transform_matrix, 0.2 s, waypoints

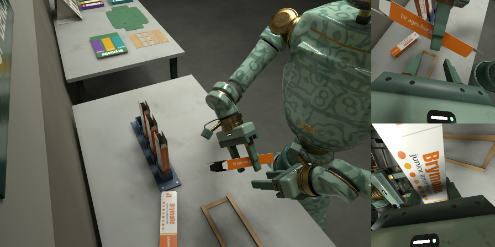R 525 26 227, 12 71 -70, 14 -71 -69, 52. L 522 80 225, 14 -73 -66, -98 1 -22, 55. Base. Camera 949 297 847, -44 -58 -68, -78 62 -2
right matrix: 0.982 0.145 0.119 0.525 0.019 -0.708 0.706 0.026 0.186 -0.692 -0.698 0.227; gripper: 0.052
left matrix: -0.168 -0.975 0.144 0.522 -0.678 0.008 -0.735 0.080 0.716 -0.221 -0.663 0.225; gripper: 0.055
base: 0.000 0.000 0.000

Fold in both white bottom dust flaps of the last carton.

right matrix: 0.983 0.138 0.123 0.525 0.012 -0.710 0.704 0.026 0.184 -0.690 -0.700 0.227; gripper: 0.050
left matrix: -0.161 -0.976 0.148 0.529 -0.679 0.000 -0.734 0.038 0.716 -0.219 -0.663 0.203
